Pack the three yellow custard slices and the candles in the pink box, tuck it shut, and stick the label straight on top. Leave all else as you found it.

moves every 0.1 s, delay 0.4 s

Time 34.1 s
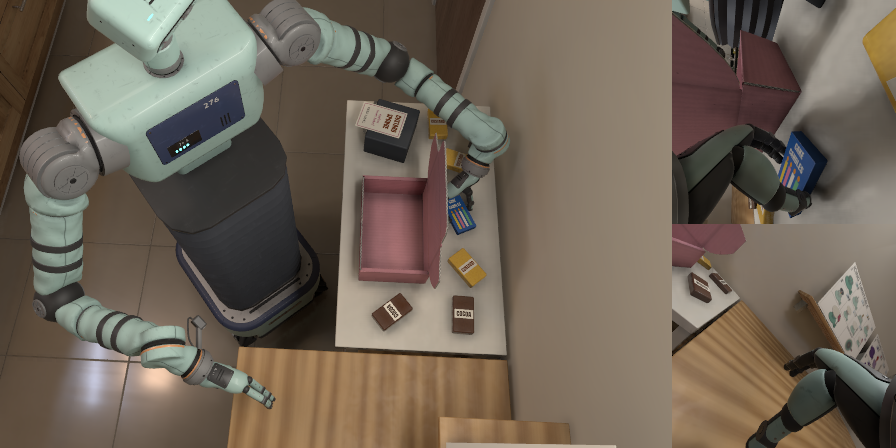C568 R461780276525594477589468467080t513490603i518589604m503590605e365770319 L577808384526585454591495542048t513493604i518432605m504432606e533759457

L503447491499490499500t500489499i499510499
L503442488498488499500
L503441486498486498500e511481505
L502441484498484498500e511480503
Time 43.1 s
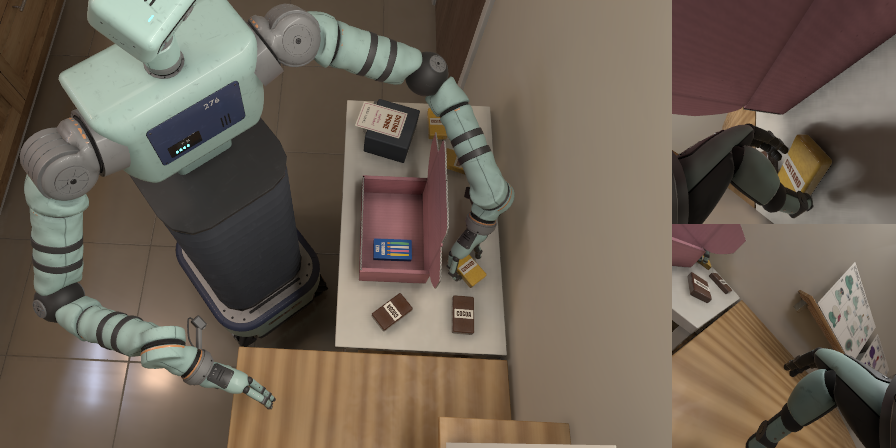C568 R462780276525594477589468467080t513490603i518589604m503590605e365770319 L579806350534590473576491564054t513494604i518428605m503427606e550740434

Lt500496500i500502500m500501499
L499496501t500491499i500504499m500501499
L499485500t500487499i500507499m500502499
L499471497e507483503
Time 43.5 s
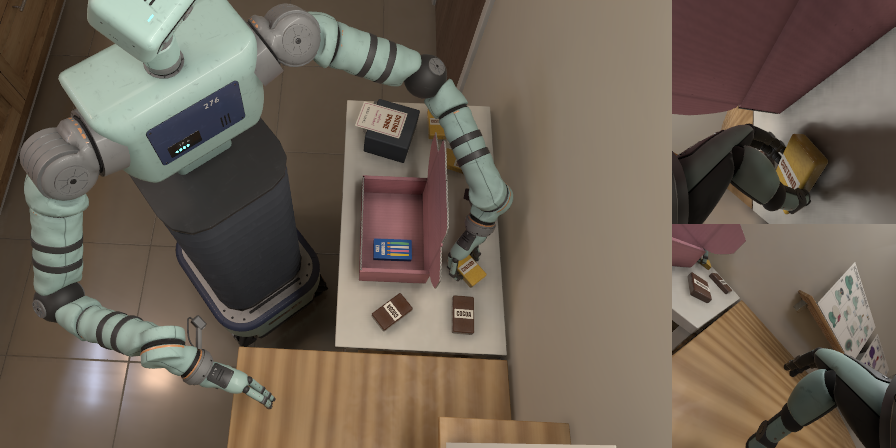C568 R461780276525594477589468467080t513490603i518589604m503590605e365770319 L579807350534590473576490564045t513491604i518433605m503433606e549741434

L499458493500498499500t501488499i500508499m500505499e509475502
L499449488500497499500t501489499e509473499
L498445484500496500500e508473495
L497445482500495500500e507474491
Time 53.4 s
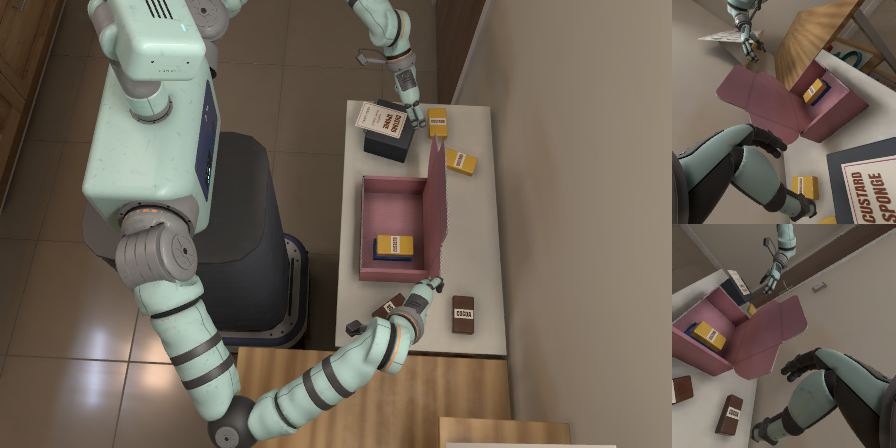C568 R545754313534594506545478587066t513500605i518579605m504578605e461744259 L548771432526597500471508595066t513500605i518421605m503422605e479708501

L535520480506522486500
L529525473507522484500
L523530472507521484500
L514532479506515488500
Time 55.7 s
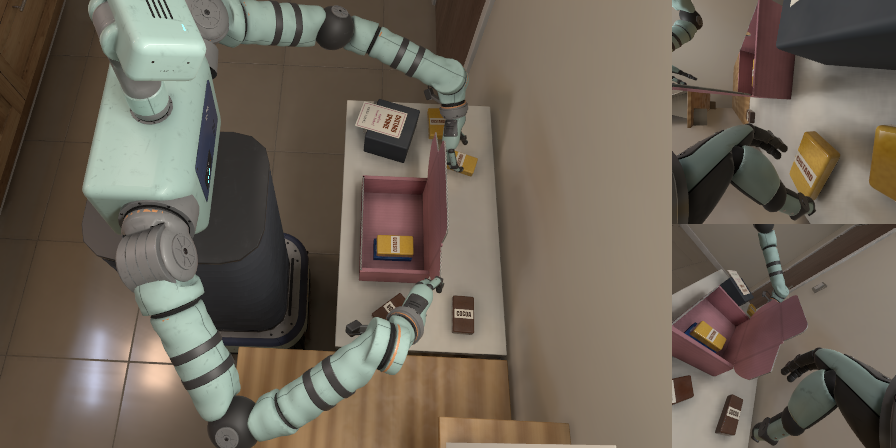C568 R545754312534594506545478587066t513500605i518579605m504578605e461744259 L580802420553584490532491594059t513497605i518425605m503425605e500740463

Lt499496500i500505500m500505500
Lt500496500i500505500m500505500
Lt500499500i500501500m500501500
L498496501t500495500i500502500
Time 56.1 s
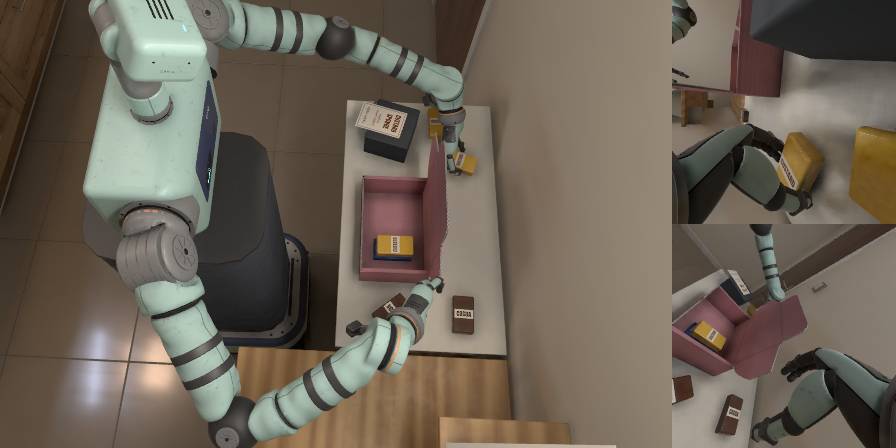C568 R545754312534594506545478587066t513500605i518579605m504578605e461744259 L580808420553584490531491595049t513492605i518431605m503431605e500742459

L497486503t500490499i500504499m500502499e501492511
L496473505t501488499i500506499m500503499
L491464513499499500500m500504499
L484461521499498501500t501489499i499508499m500506499
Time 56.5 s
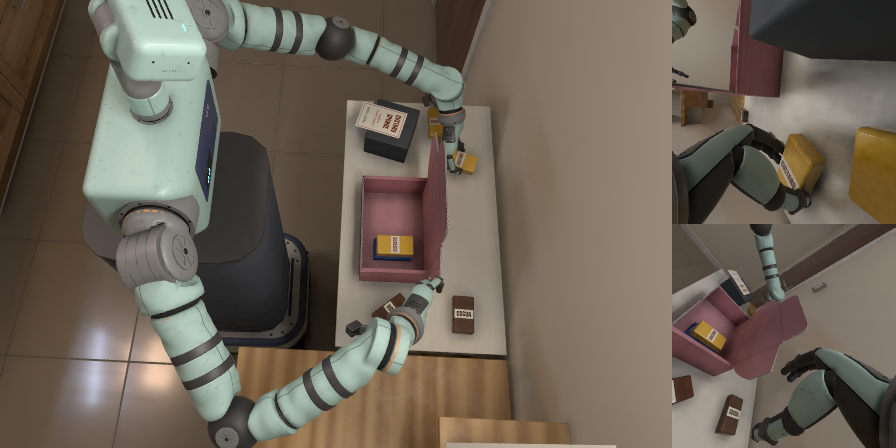C568 R545754312534594506545478587066t513500605i518579605m504578605e461744259 L580808420553584491531491595045t513492605i518434605m503434606e500742459

L475463527499498501500
L468468529498497501500t500489499
L461475524497496502500e472480543
L457480515497496502500e471479538
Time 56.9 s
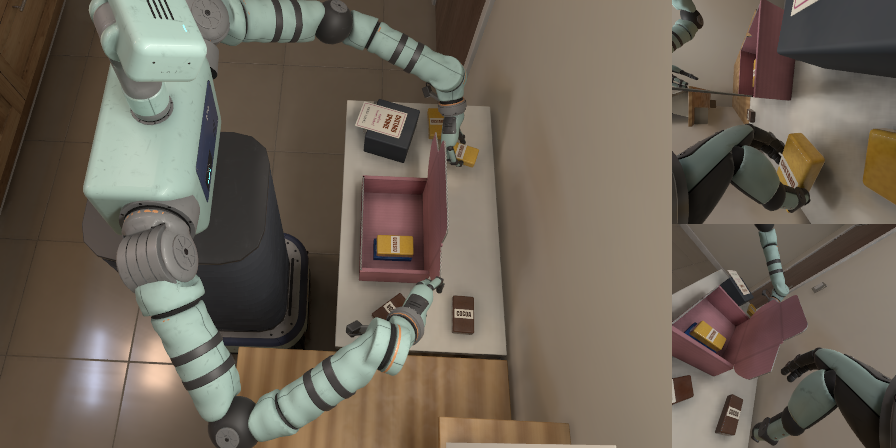C568 R545754312534594506545478587066t513500605i518579605m504578605e461744259 L579798423553584491530491595043t513489605i518434605m503434605e498737470

L454484504498496502500
L453488493498496501500
L455490480499496500500
L459493471500496500500
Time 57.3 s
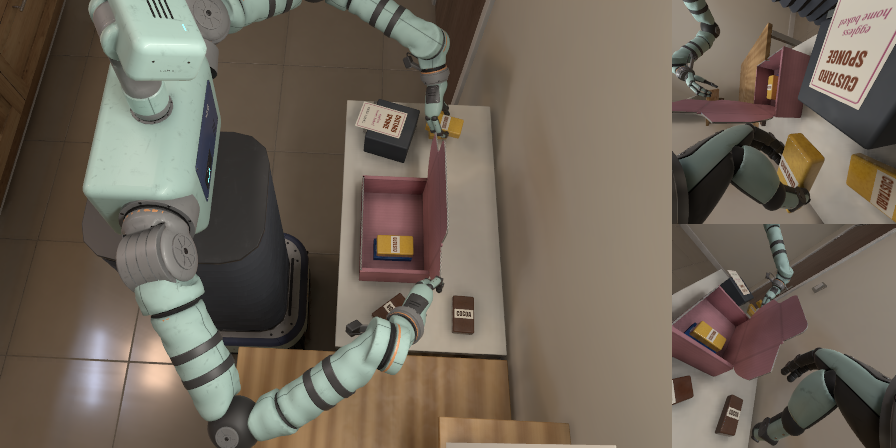C568 R545754313534594506545478587066t513500605i518579605m504578605e461744259 L566784434552585492525494597042t513489605i517435605m503435605e487728490

L468496466501496499500
L476498463502497499500
L484499457502497499500
L490500452502495499500
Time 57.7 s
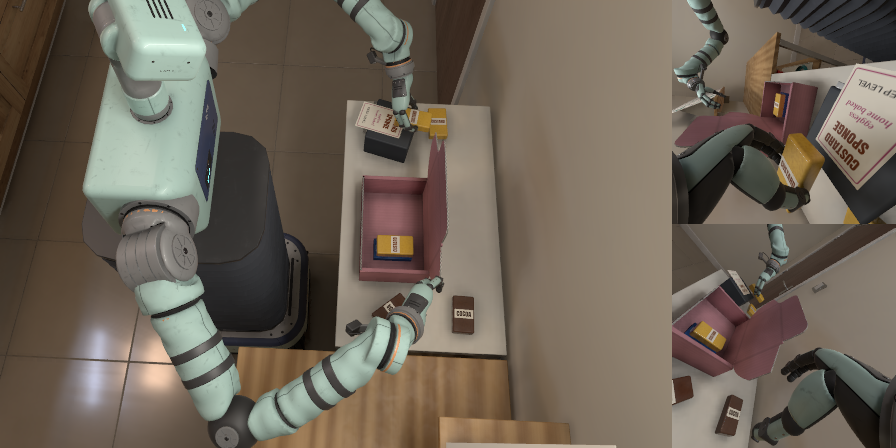C568 R545754313534594506545478587066t513500605i518579605m504578605e461744259 L546779431552585494518496598042t513489605i517435605m503435605e476719502

L497501447501494499500
L502502445500493500500
L505504448500493500500
L507506455500494500500
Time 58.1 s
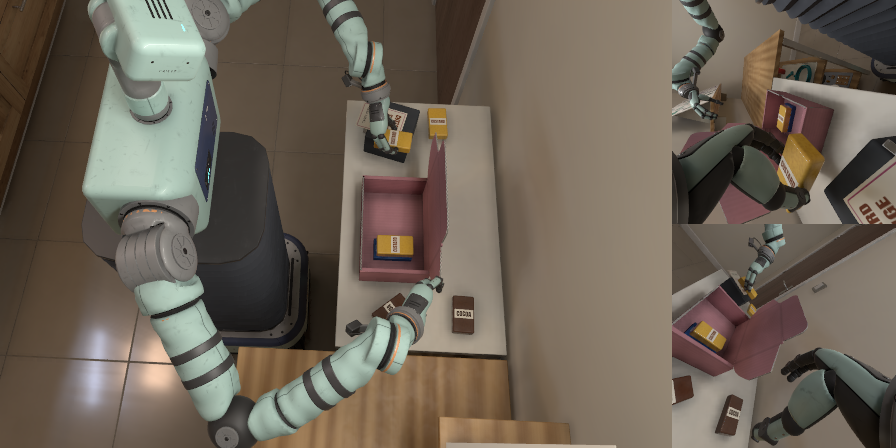C568 R545754313534594506545478587066t513500605i518579605m504578605e461744259 L535779415554584499513493599042t513489605i517435605m503435605e481720498

L505508469500496501500
L503509483500497501500
L501506494
L499501499
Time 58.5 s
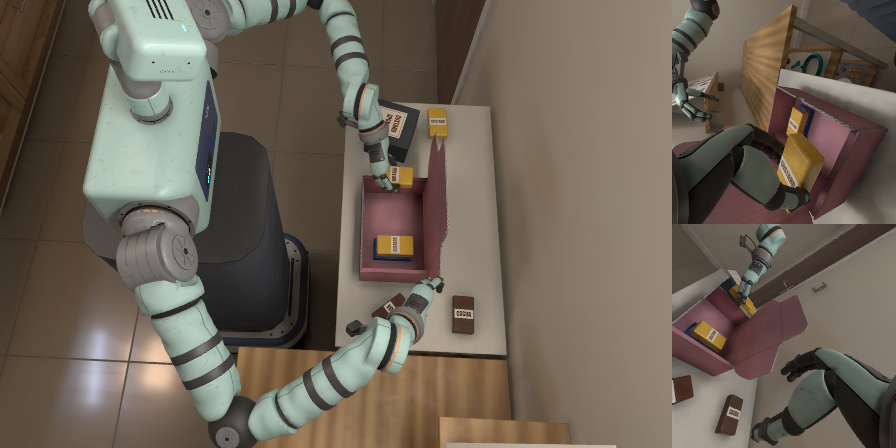C568 R545754312534594506545478587066t513500605i518579605m504578605e461744259 L536781392554584506503491600042t513489605i517435605m503435605e494731481

hold
hold
L499514501t499488498i501507499
L499528502
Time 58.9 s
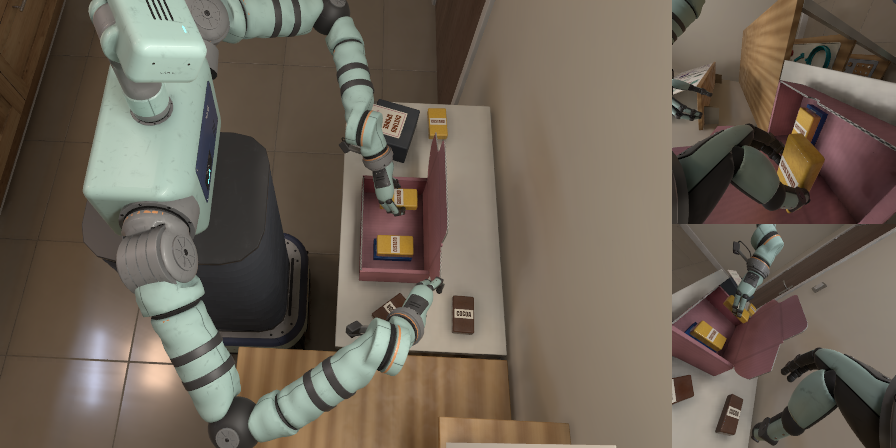C568 R545754312534594506545478587066t513500605i518579605m504578605e461744259 L538784382553584509498491600042t513489605i517435605m503435605e498736471

L499533502
L499533501
L498528501
L498521501
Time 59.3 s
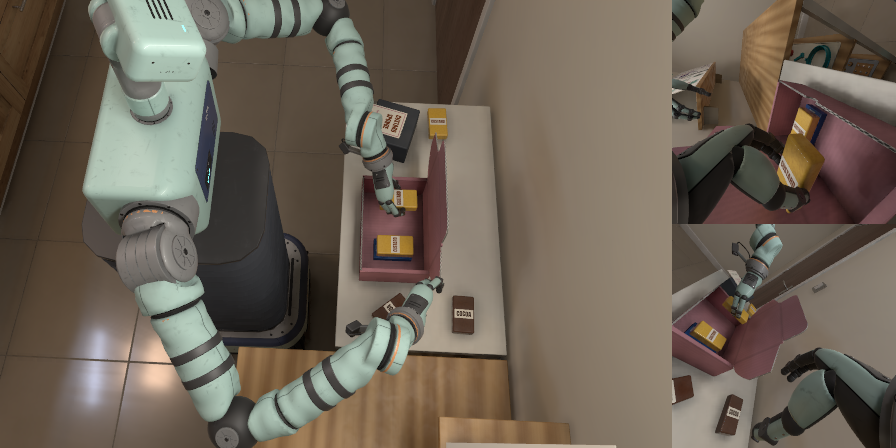C568 R545754312534594506545478587066t513500605i518579605m504578605e461744259 L538789382553585509498491600042t513489604i518435605m503435605e496740471

L499513500
L500507501
L499502501
hold
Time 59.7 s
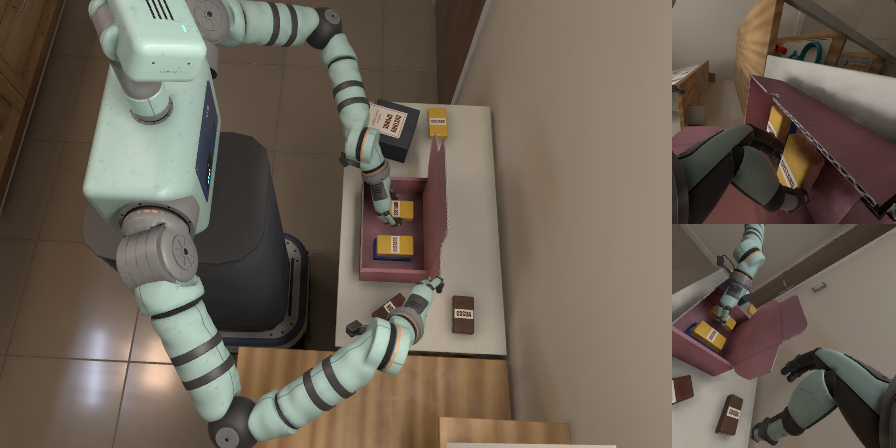C568 R545754312534594506545478587066t513500605i518579605m504578605e461744259 L538803382553585509498491600042t512489604i518435605m503435605e493748469

Lt501489499i499507499
hold
Lt501492499i499505499m500504499
Lt500497500i500502500m500501500
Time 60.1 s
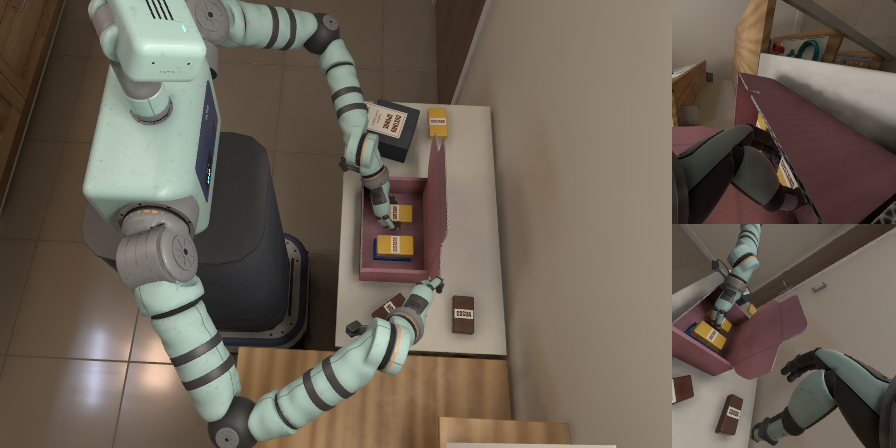C568 R545754312534594506545478587066t513500605i518579605m504578605e461744259 L538806382553585509498491600042t512489604i518435605m503435605e492749468

L499497501t500501500i501500500m500499500
L499496501i501498500m500498500
L499495501t500501500m500498500
L499485501t500502500i500497500m500497500
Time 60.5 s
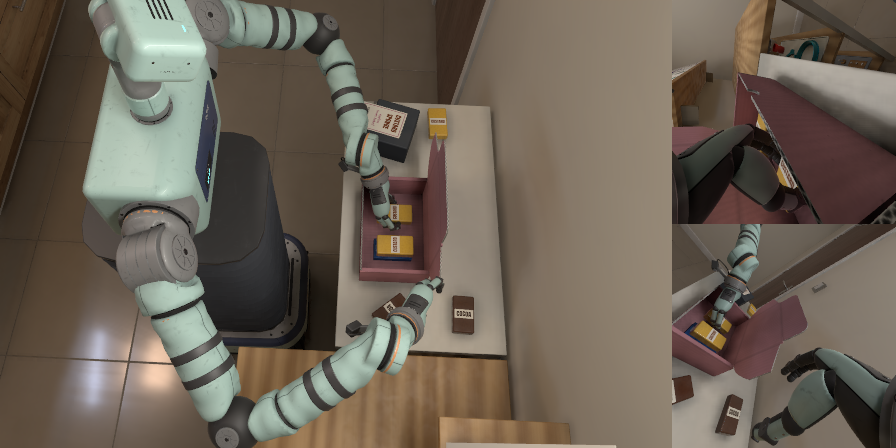C568 R545754312534594506545478587066t513500605i518579605m504578605e461744259 L538806382553584509498491600042t512489604i518435605m503435605e492749468

L498473502499499499500t500505500i500494500m500494500
L497461506498497500500t500510500i500489500m500489500
L495452512498495501500t500508500i499490500
L493451522497490501500t500505500
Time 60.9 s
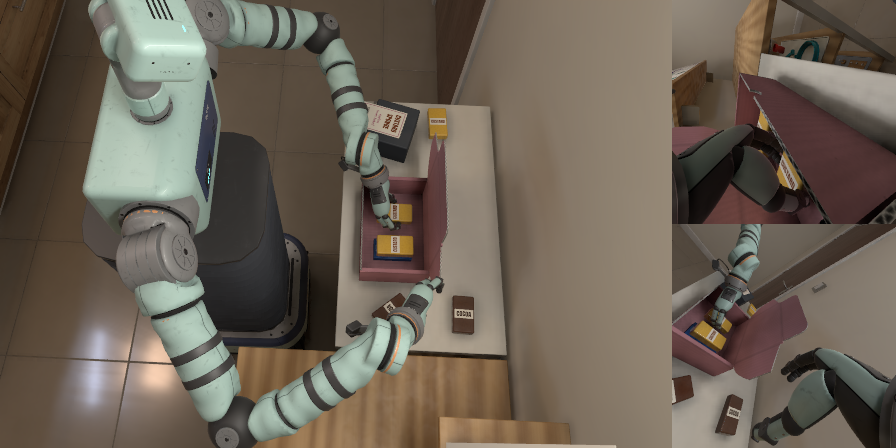C568 R545754312534594506545478587066t513500605i518579605m504578605e461744259 L538805382553584509498491600046t512491604i519433605m503433606e493748469

L492457532495486501500
L495467543493483502500t501500500
L499477551493481502500
L505485555493480502500
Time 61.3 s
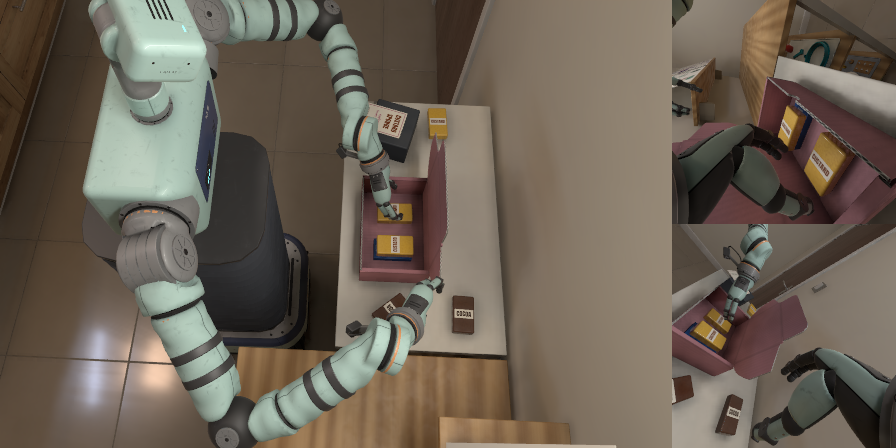C568 R545754312534594506545478587066t513500605i518579605m504578605e461744259 L537789385552585509494493600063t512499604i518424605m503423606e494741474

L510492555494481502500
L517497553495481502500
L524500551495480502500
L531503547495478503500
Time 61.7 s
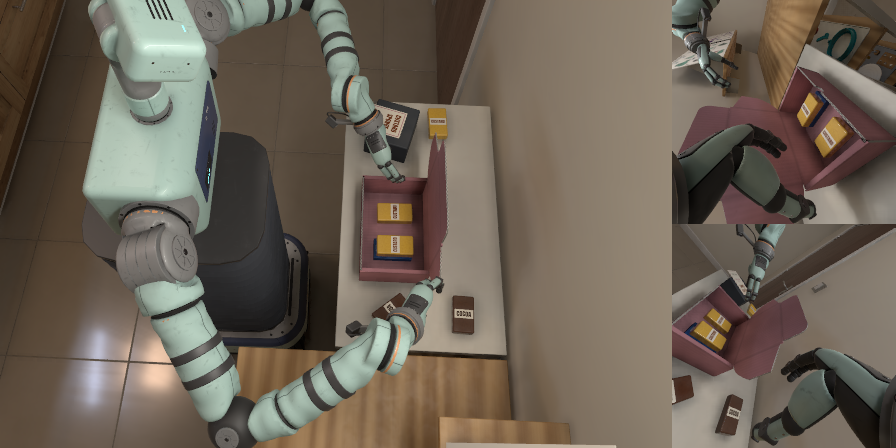C568 R545754312534594506545478587066t513500605i518579605m504578605e461744259 L535775402548587513470502595067t513501604i518421605m503421606e486734489

L536506542495477503500
L539509537496475503500
L540512532496473504500
L535516523495472504500
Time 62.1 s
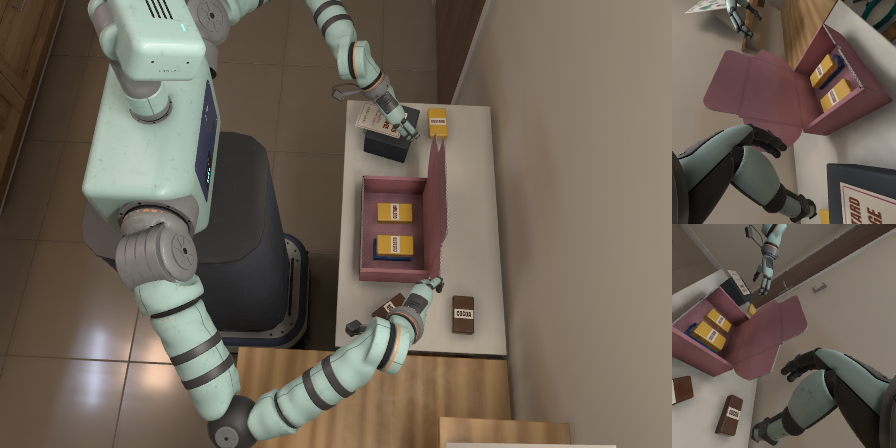C568 R545754313534594506545478587066t513500605i518579605m504578605e461744259 L544774429538590519440509579067t513500604i518421605m503421606e474728501

L528520516495472504500
L520525510495472503500
L513530504496473503500
L506533500497480502500
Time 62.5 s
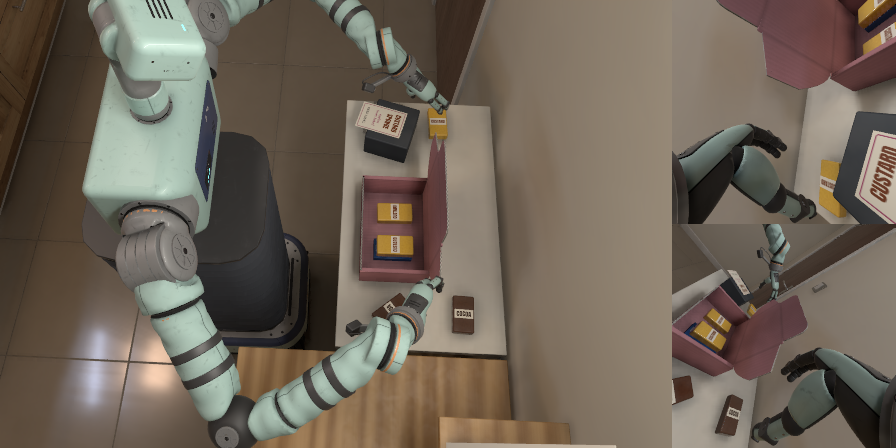C568 R545754313534594506545478587066t513500605i518579605m504578605e461744259 L559778443526594524416509554067t513500604i518421605m503421606e477731498

L502531498498488501500
L500518499499494500500
L499505499500498500500
hold
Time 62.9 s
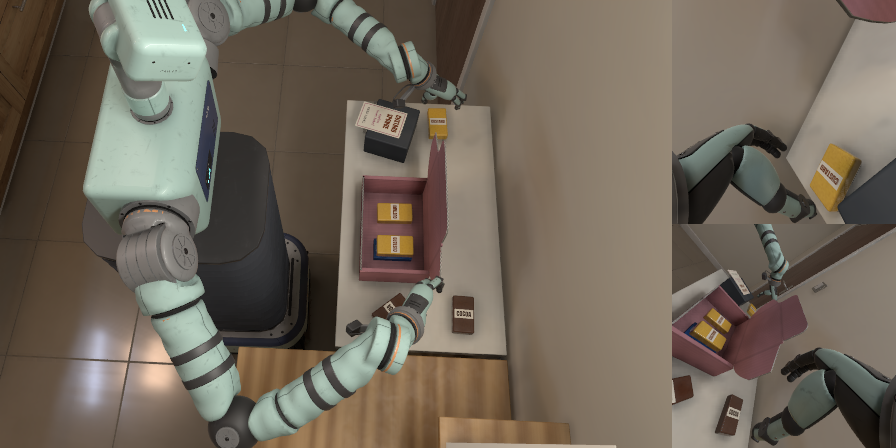C568 R545754313534594506545478587066t513500605i518579605m504578605e461744259 L568789449509597523401506514067t513500604i518421605m503421606e483740489

hold
L500510501500504500500t500496500i500503500m500502500
L500521501500507500500t500494500i500506500m500505500
L500522501500505500500
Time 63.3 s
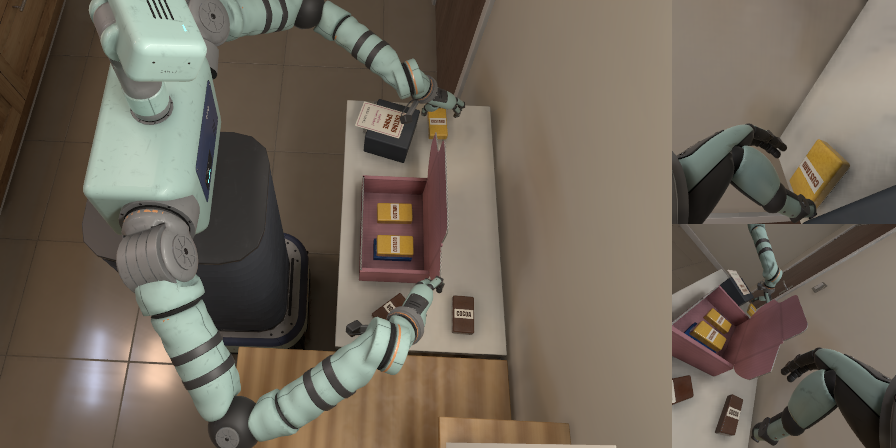C568 R545754312534594506545478587066t513500605i518579605m504578605e461744259 L569798449505597522400505502067t513500604i518421605m503421606e484746484

L500517501500503499500t500494500i500506500m500505500e501503496
L499509500t500495500i500505500m500505500e501501497
L499502500t500495500i500505500m500505500
Lt500495500i500505500m500505500
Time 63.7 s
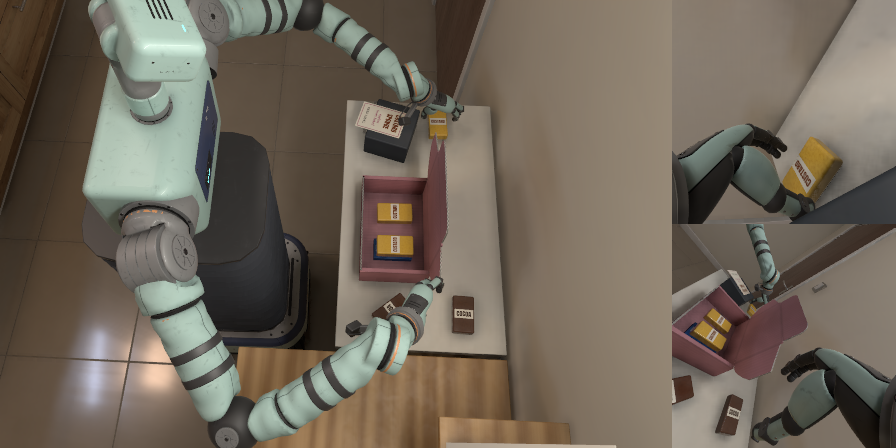C568 R545754312534594506545478587066t513500605i518579605m504578605e461744259 L569803449506597522400505507062t513498604i518424605m503423606e483747484

Lt500495500i500505500m500505500
Lt499500500i501500500m500505500
Lt500501500m500506500
L499496500t500498500i500501500m500501500
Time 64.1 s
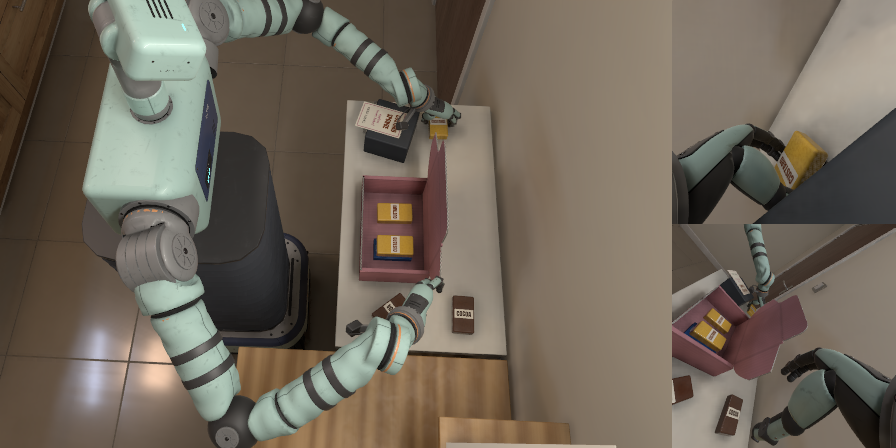C568 R545754312534594506545478587066t513500605i518579605m504578605e461744259 L570809449508597522401506510050t513492604i517430605m503429606e483748482

L499486500500501500500t501492500i499505500m500501499
L499473498500503500500t501487499i499507499m500501499
L498461492499508501500t500487499i500507499m500503499
L496455487498515501500i500508499m500504499
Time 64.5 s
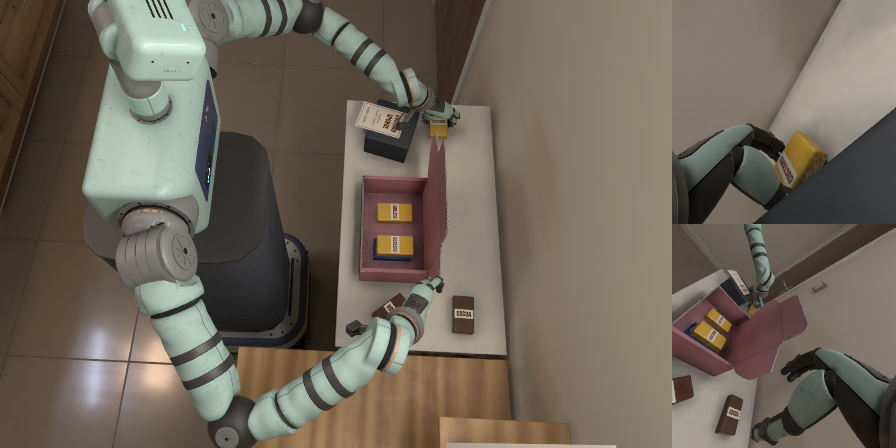C568 R545754312534594506545478587066t513500605i518579605m504578605e461744259 L570809449508597522401505510046t513492604i518432605m503434606e483748483

L489460483498522501500m500505499
L481468480498526501500
L471476479498529500500
L462482479499530500500
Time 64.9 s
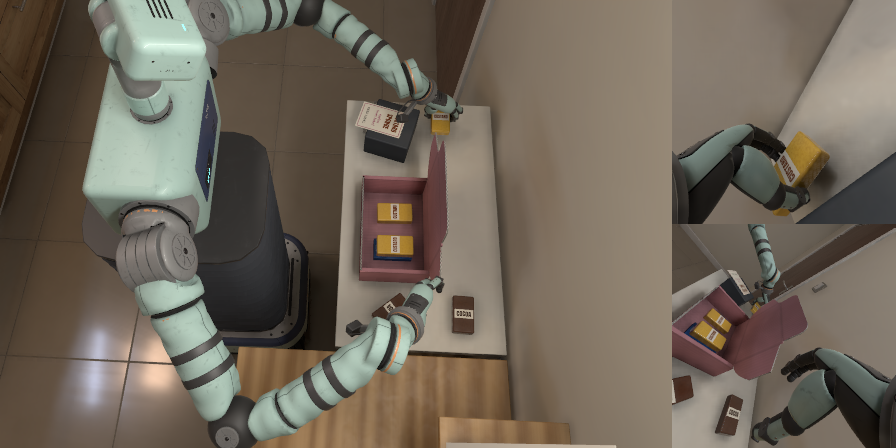C568 R545754313534594506545478587066t513500605i518579605m504578605e461744259 L569798447509597521401505516043t513489605i518433605m503434605e484743486

L456487477500529500500
L454492472500529500500
L456496465500529501500
L461498459500528501500
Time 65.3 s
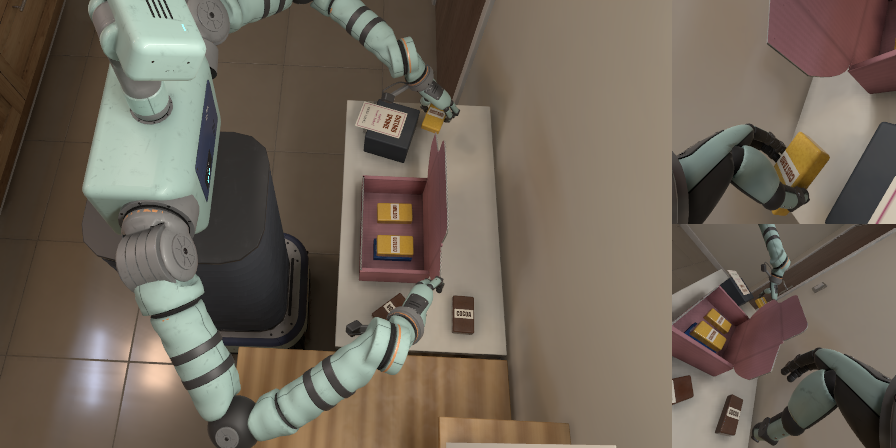C568 R545754312534594506545478587066t513500605i518579605m504578605e461744259 L562784438515598514414506551042t512489605i518434605m503434605e481734494

L471500452500527500500
L481501447500525500500
L491501444500523500500
L499501444500522500500
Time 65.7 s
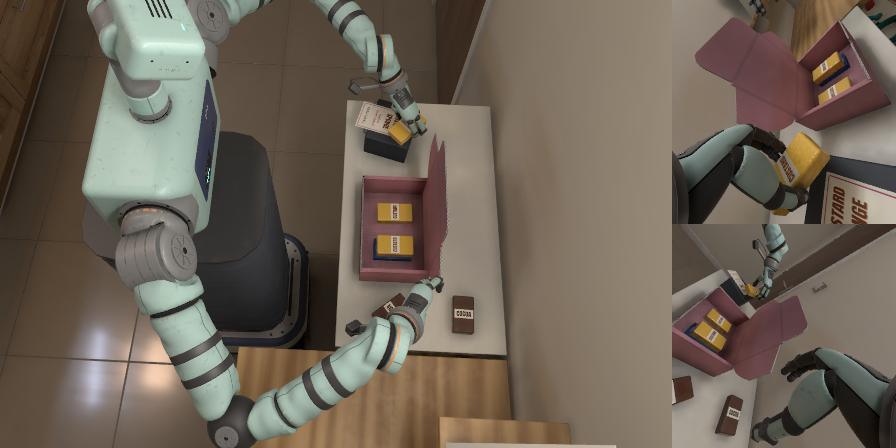C568 R545754313534594506545478587066t513500605i518579605m504578605e461744259 L543781426521598507444505583042t512489605i518434605m503435605e477730499

L504503449500519499500
L506504457499515499500
L505506471499510499500
L503507484500506500500
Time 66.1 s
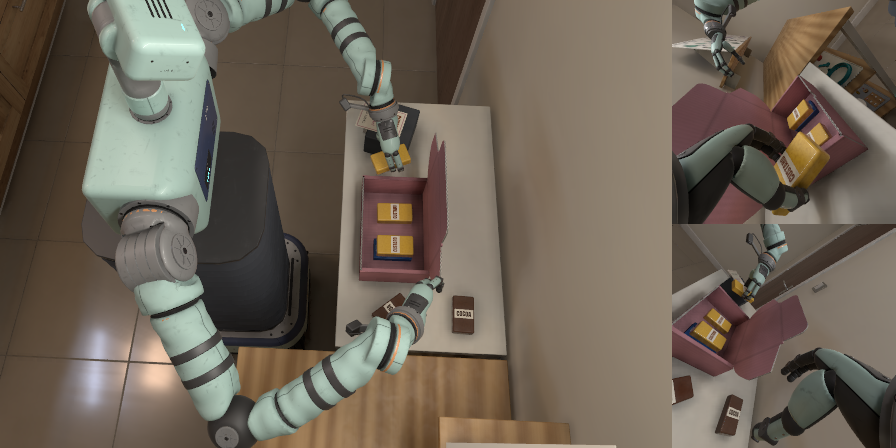C568 R545754313534594506545478587066t513500605i518579605m504578605e461744259 L535781403522597500479505598042t512489605i518434605m503435605e486733489

L500504494
hold
L499499502499500499500
hold
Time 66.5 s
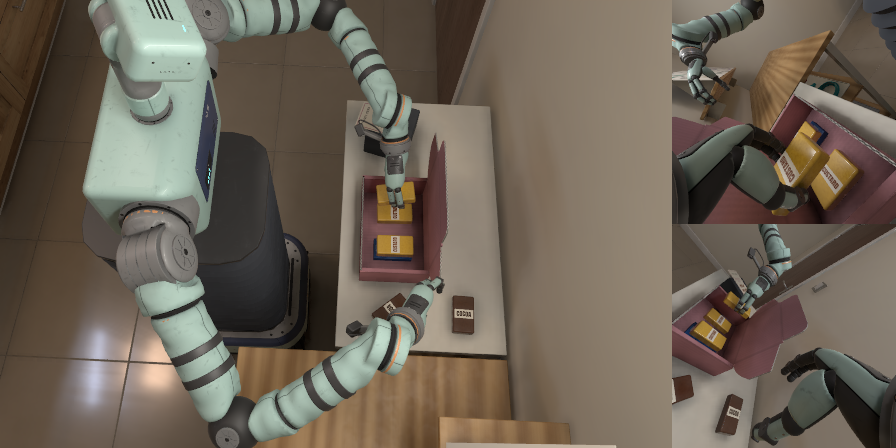C568 R545754312534594506545478587066t513500605i518579605m504578605e461744259 L538784384522597495503505600042t512489605i518434605m503435605e496737474

hold
L502498500500492500500
L505501500500486500500
L503514500500490500500
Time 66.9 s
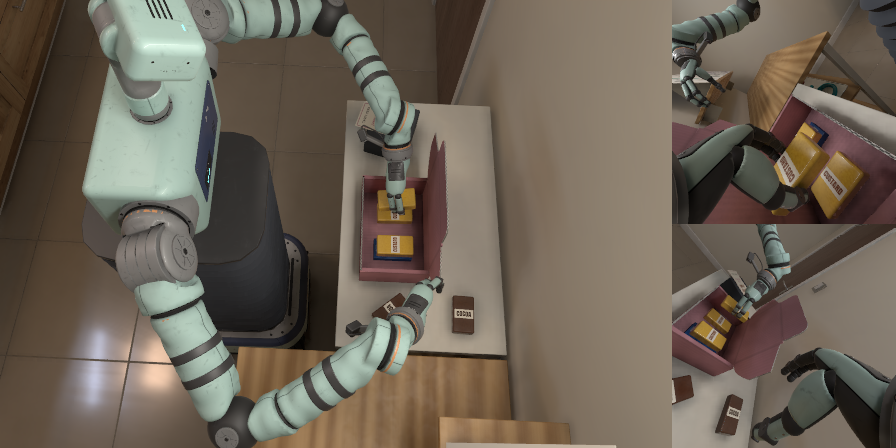C568 R545754312534594506545478587066t513500605i518579605m504578605e461744259 L538786382522597494505505600042t512489605i518434605m503435605e497738472

L500527500
L500530501t502489499m500503500
L499527501
L499519501
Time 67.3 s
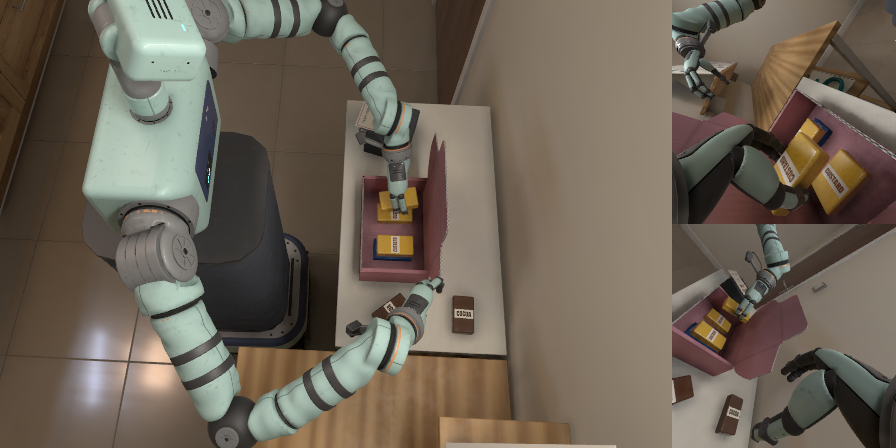C568 R545754312534594506545478587066t513500605i518579605m504578605e461744259 L540786382523597496495505600042t512489605i518434605m503435605e497738472

L499510501
hold
hold
hold
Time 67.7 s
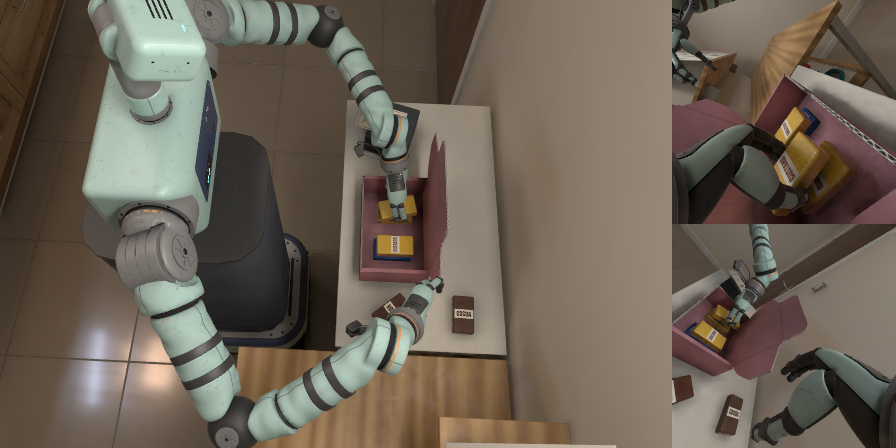C568 R545754312534594506545478587066t513500605i518579605m504578605e461744259 L540799382523597497491505600042t513489605i518434605m503434605e494745469

R503493509499486499500t500505500i500495500m500495500 Lt500494500i500504500m500502500
R507488518499473499500t500510500i500490500m500489500 L499498500t499500500i500501500m500501500
R508488521499469498500t500504500i500498500m500498500 L499497501t500501500i500499500m500499500
R508488521500468497500t501517499i500490500m500495499 L499495501t500501500i500498500m500498500
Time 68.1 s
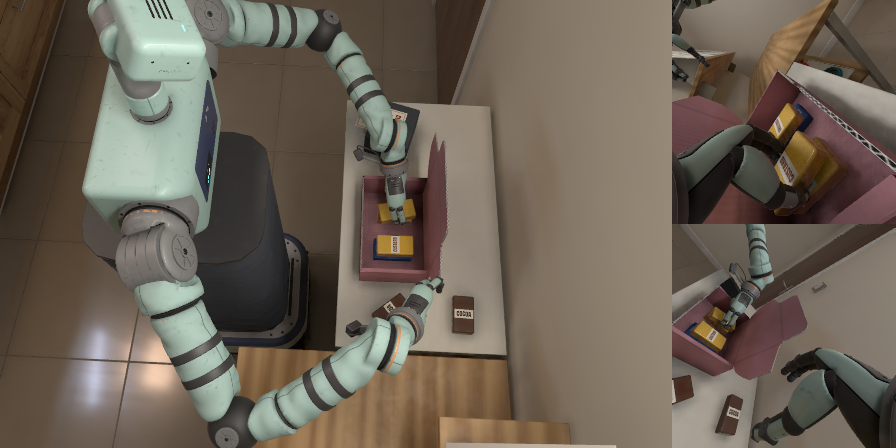C568 R545754312534594506545478587066t513500605i518579605m504578605e461744259 L540802382523597497492505600042t513489605i518434605m503434606e494747469

R506489521500468497500t500501500i500498500m500497500 L499484501t500501500i500497500m500497500
R504491521500468496500t500503500i500497500m500495500 L499470502t500502500i500497500m500497500
R503494521500469496500t500507499i500496499m500496500 L499455503499502500500t500507500i500493500m500492500
R503498520500471496500t501521496i500487498m500494499 L500445506498505500500t500506500i500494500
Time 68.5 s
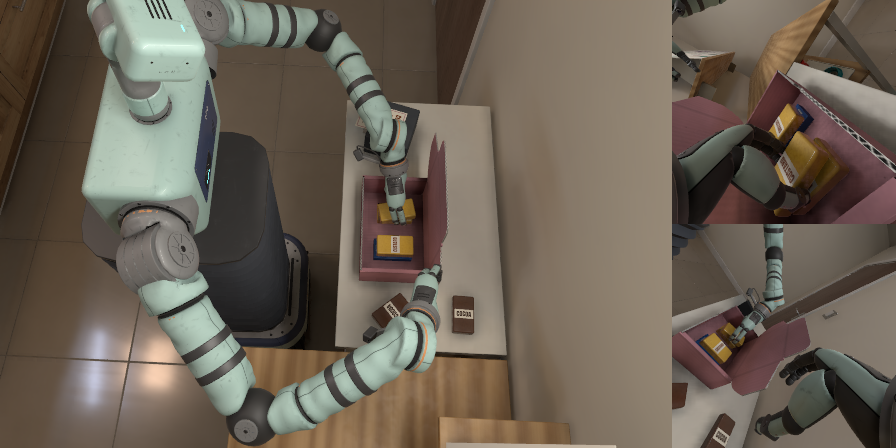C568 R548751318532593516514479597052t513507605i518572606m504571605e471741263 L540802382523597497492505600044t513491605i518433605m503434606e494746469

R504508519500478497500t500504500i500497500m500498500 L501441511497510501500t500504500
R504517517499487498500t499493500i500503500m500501500 L502441516496514501500m501498499
R502512510499494499500i500507501 L504443523494519500500
L506446529493523499500
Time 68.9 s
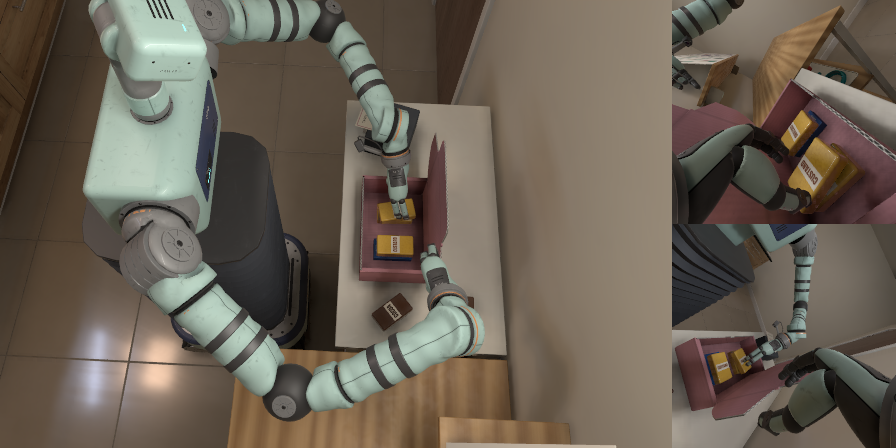C568 R550748328525592531465479591044t513512605i518569606m504568605e485736273 L540790383523597496493506600051t513493605i518429605m503430606e496740472

L512453536492527497500
L518462539492528495500
L522477534494525494500
L523492525495520494500
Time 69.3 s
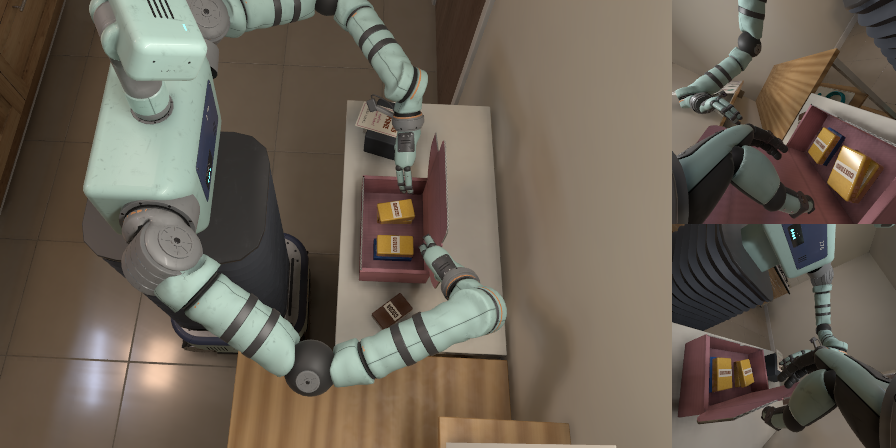C568 R552753335520591536444481581041t512513604i518567605m504567605e492736282 L542762391521596484517513598059t513497605i518425605m504425605e497725480

L519506512497514496500
L512514502499508498500
L505510499
L500503500500500499500
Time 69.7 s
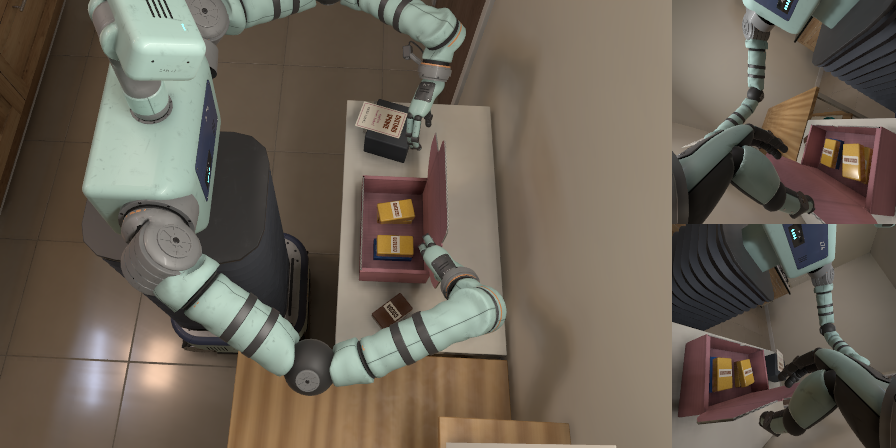C568 R552753335520591536444481581043t512511604i518568605m504567605e492736281 L549749404519593468551519584060t513497605i518425605m504425605e498722480

R498498501
hold
L499499500
hold
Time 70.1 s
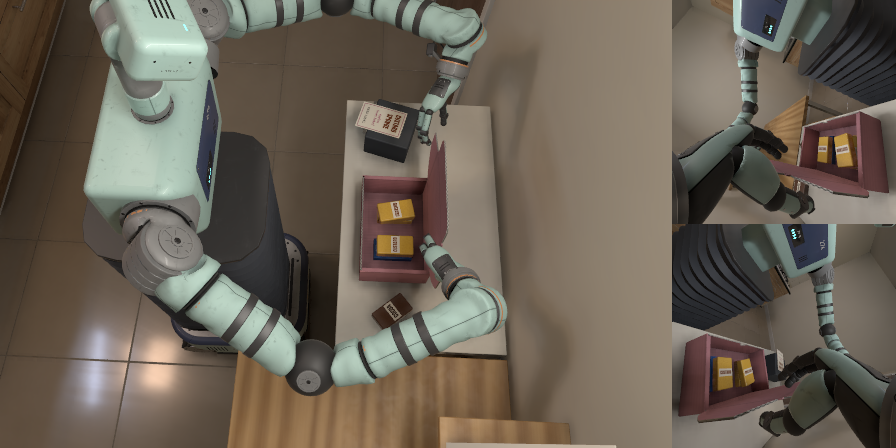C568 R552753335520591536444481581043t512511604i518568605m504567605e492736281 L555753407517591462563520576060t513497605i518425605m504425605e501724473

L500499499
hold
hold
hold
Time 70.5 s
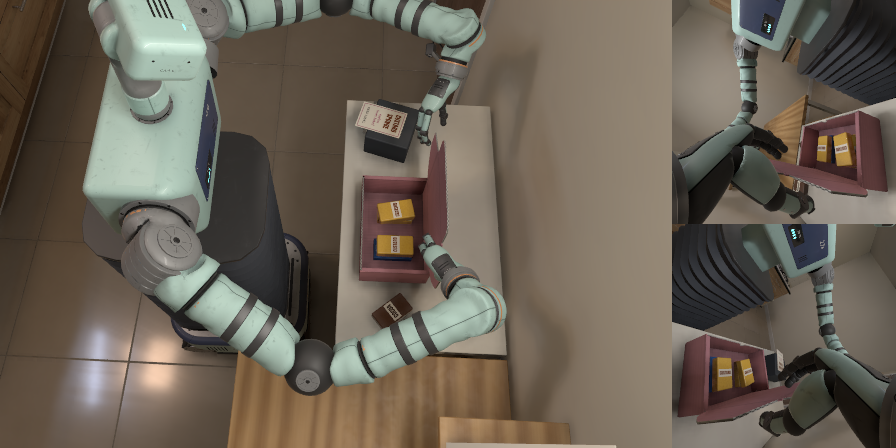C568 R552753335520591536444481581043t512511604i518568605m504567605e492736281 L555753407518591462562519576060t513497605i518425605m504425605e501724474

R500505503 L499505498t500497500i500505500m500505500
R501511505 L499511495
R502514506 L501514494t500497500i500505500m500505500
R502515507 L502514494t499497500i500504500m500505500
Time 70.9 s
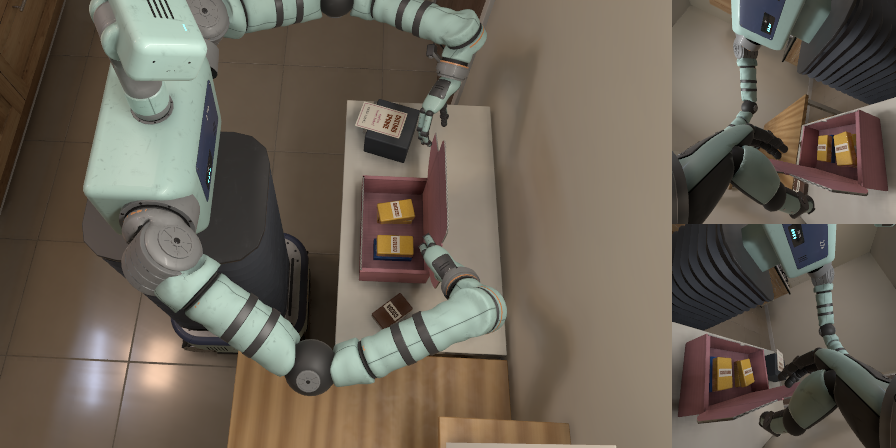C568 R552753335520591536444481581043t512511604i518568605m504567605e492736281 L555753407518591462562519576060t513497605i518425605m504425605e501724473

R501513506500501499500 L501513494500499499500t499497500
R501510505500503499500 L500511495500497499500t500497500
R499506504501508499500e494514502 L498506496499492499500t500497500
R496503504501514498500 L496503497499485499500t500500499
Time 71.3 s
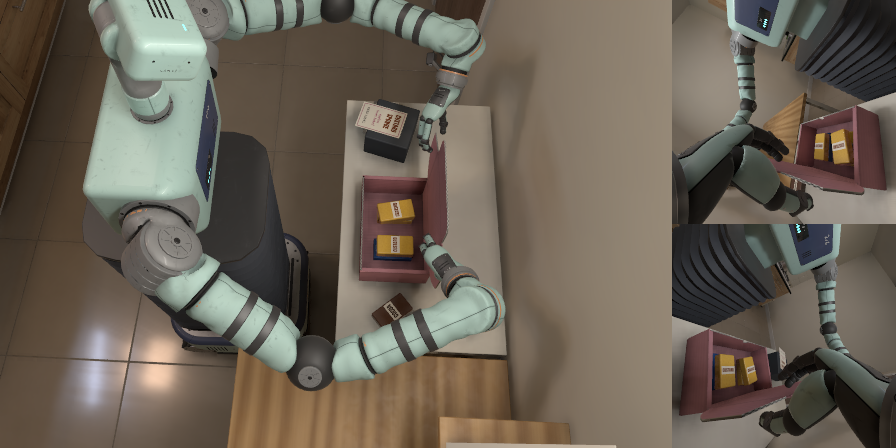C568 R553758337520591536444481581043t512511604i518568605m504567605e492738284 L556758405517591462562519576052t513494605i518430605m504430605e501727471

R493500504501523498500 L493501498499477498500t500496500i500504500m500502500
R491499504501530499500 L491499498499470498500t500499500i500501500m499500500
R490499505501533500500t501500501 L489498496499467500500t500496500i500503500m500501500
R490499507501534500500e475519492 L489499494499466501500t501491499i500504499m500503499
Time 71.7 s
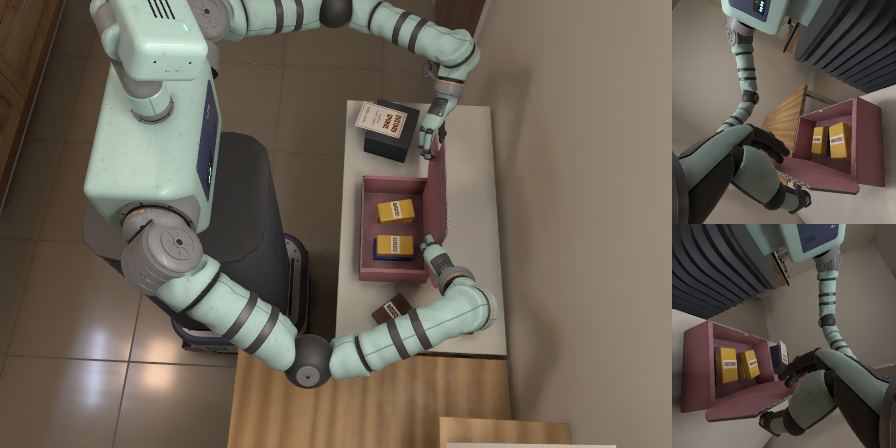C568 R554763339525591534452481585043t512511604i518568605m504567605e491743285 L556763403522591464555519581046t513491605i518432605m504433605e500730471

R491499509501533501500e481517498 L491499492499467502500t502490499
R493498511502531503500t503502500m499501501e488514502 L491498490498469503500t502493500i500502500m499501500
R495499512503528503500m499502501 L493498487497472503500t502496500i500499500
R496499513503524503500t503504500i500497500m499500501 L495498486497476503500t501503501i500495501m500497501
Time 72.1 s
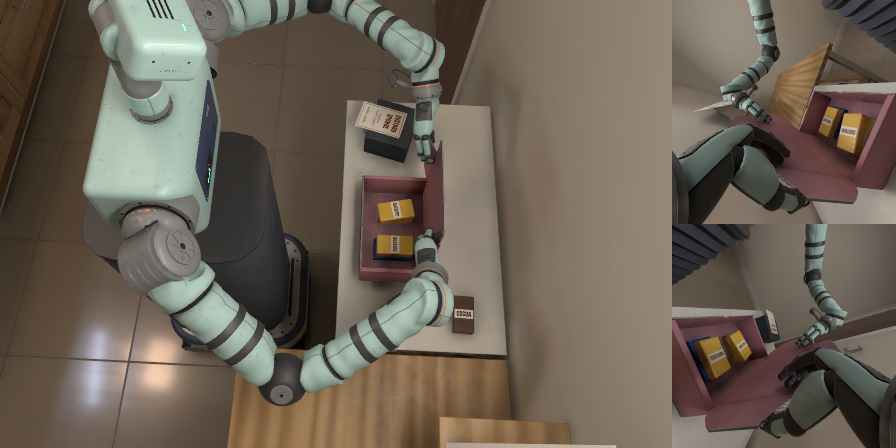C568 R551763341538590520494481598045t511510604i518568605m504567605e479752278 L553764402536590477514519597044t511490604i518434605m504433605e492733483

R496499513502517503500t502508500i500494500m500499500 L496498487498482503500t502503500
R497499512501512502500i500494499 L497498489498488502500
R499499507i500495499m500498499 L499498493499494501500
R499499503m500498500 L500499498t504500500m499498500
